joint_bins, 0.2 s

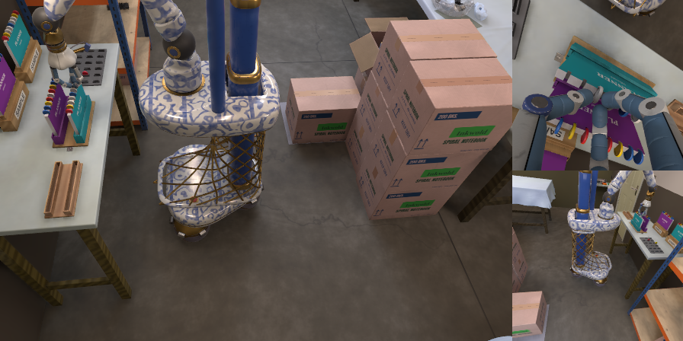R joints 21 19 27 117 -12 47 -77, 450 16 932, 0 -1 -100, 0 100 -1, 10, tips 0 -14 144, 9 9 144, -9 8 144. Torso joints 511. Base. Camera -10 1170 1915, -12 -58 -80, -99 13 6

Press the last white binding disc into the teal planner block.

130 124 129 127 131 133 125 27 128 127 130 132 128 129 125 129 129 128 128 128 128
